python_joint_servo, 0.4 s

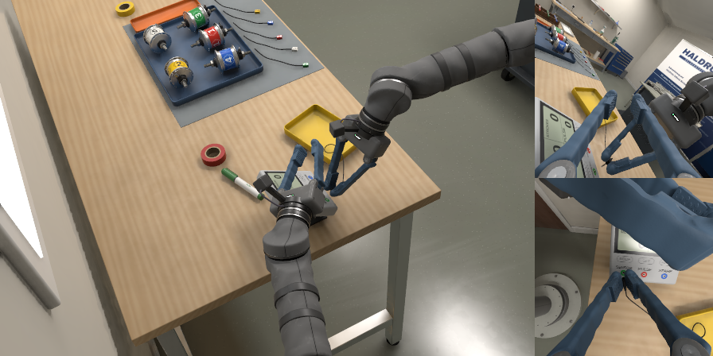R joints 73 50 -86 97 -109 57 -44, 606 -167 84, 29 47 -83, 93 -34 13, 4. L joints 53 16 -67 72 -40 23 -70, 657 -159 185, 35 -94 0, -82 -31 48, 24. Camera 178 553 1088, 43 -51 -75, -84 -53 -12
right.servo_j([1.279, 0.880, -1.509, 1.691, -1.897, 1.003, -0.775])
right.gripper.move(0.004)
left.servo_j([0.927, 0.271, -1.167, 1.264, -0.705, 0.396, -1.217])
left.gripper.move(0.024)

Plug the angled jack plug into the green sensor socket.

right.servo_j([1.154, 0.934, -1.421, 1.688, -1.738, 0.824, -0.899])
right.gripper.move(0.000)
